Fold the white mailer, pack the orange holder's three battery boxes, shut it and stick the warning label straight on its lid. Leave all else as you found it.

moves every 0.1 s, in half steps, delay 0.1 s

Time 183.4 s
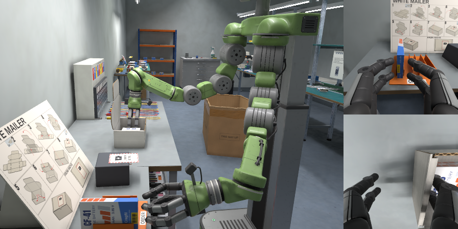C515 R452615604493600503505504400096t518444647i518556647m482556647r482444647e529577616 L487607399403525495495500600029t519522647i518478647m482477647r482522647e575571472

L463504498500500500500
L472502502e481498489
L483500503e487508494
Re496502498 L492498503e492508498
L497494501
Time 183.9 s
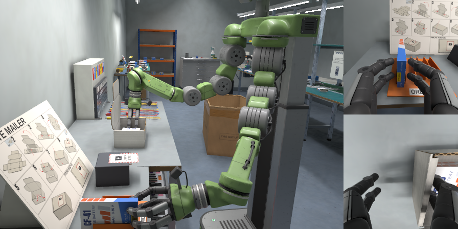C515 R452615604493600503505503400096t518444647i518556647m482556647r482444647e529577616 L479609399403525496495500600029t519522647i518478647m482477647r482522647e570569469

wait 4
L503498504
hold
hold
hold
Lt500494500i500505500m500505500r500495500
hold
Lt500494500i500506500m500505500r500495500
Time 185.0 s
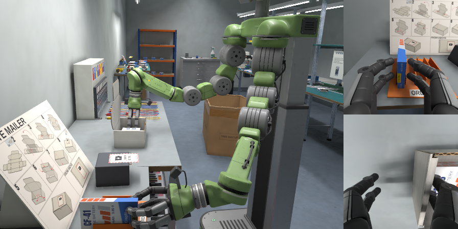C515 R452615604493600503505504400096t518444647i518556647m482556647r482444647e529577616 L478609399403525495495500600027t519521647i518479647m482478647r482522647e570570469

Lt500494500i500506500m500505500r500495500
Lt500494500i500505500m500505500r500495500
Lt500499500i500501500m500505500r500495500
Lt500497498i500504498m500502499r500498499
L501496503t500492496i500512495m500510496r500491496
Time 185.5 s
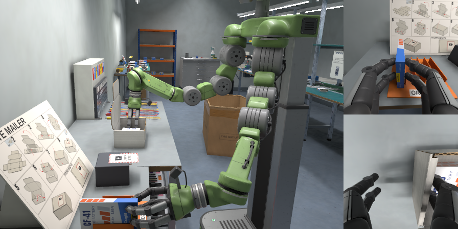C515 R452615604493600503505504400096t518444647i518556647m482556647r482444647e529577616 L478609399403525495495500600015t519514648i518483648m482484647r482516647e570570469

L501486503t500486494i500519492m500517492r500484492
L504468502t500484493i500522490m500521490r500480491
L505444503r500481492
L506424505499502502500m500519492
L512410512496504503500
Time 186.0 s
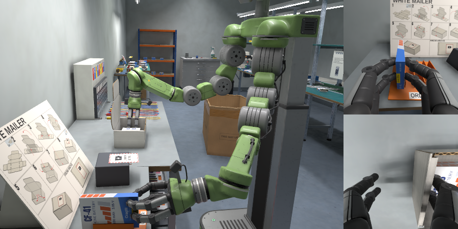C515 R452615604493600503505504400096t518444647i518556647m482556647r482444647e529577616 L479603398403525495495500600012t519513646i518485647m482486646r482514646e570569470

L519408525491510505500
L518432542483518507500
L511460556475524510500
L507482570470530512500
L506488580465536514500
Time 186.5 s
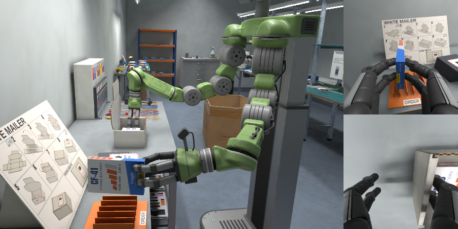C515 R452615604493600503505504400096t518444647i518556647m482556647r482444647e529577616 L482585406402520503506512599012t519513646i518485646m482486646r482514646e574569475

L504490590462540515500
L505490597459544516500
L504490599457544517500
L505488597457544517500
L505488597457544517500
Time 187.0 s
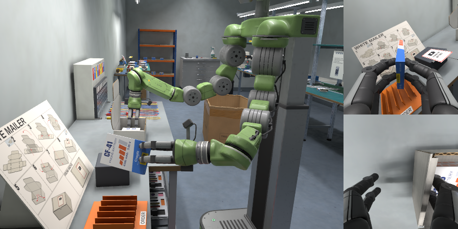C515 R452615604493600503505504400096t518444647i518556647m482556647r482444647e529577616 L483582430406515531534547581012t519513646i518485646m482486646r482514646e575574481

L504490599457546517500
L504490599457546515500
L503486601459544516500
L501486605458544518500
L497486609457544517500
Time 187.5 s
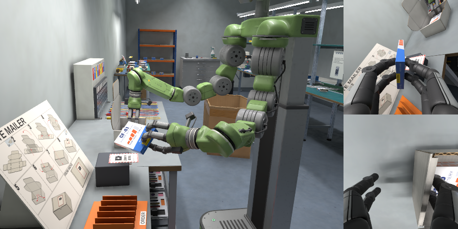C515 R452615604493600503505504400096t518444647i518556647m482556647r482444647e529577616 L484579459423521560550579536012t519513646i518485646m482486646r482514646e572576488

L491488617457544515500
L485488626457544515500
L478488629462542515500
L471486630465538514500
L467488630468534511500
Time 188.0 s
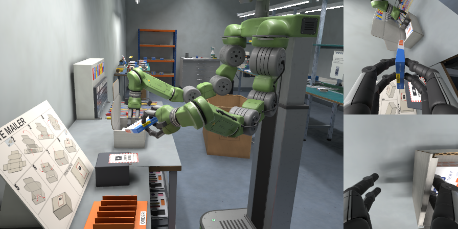C515 R452615604493600503505504400096t518444647i518556647m482556647r482444647e529577616 L481577487442536573544589490012t519513646i518485646m482486646r482514646e567576496

L465488630471532510500
L462488630471530510500
L461488628472530511500
L461486628472528511500
L461488628472528511500
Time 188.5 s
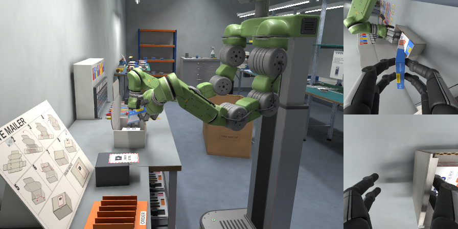C515 R452615604493600503505504400096t518444647i518556647m482556647r482444647e529577616 L472575521459553575527585454012t519513646i518485646m482486646r482514646e559575508

L462488626472528511500
L465488621473526509500
L474490596480520508500
L483494565486514507500
L492496531
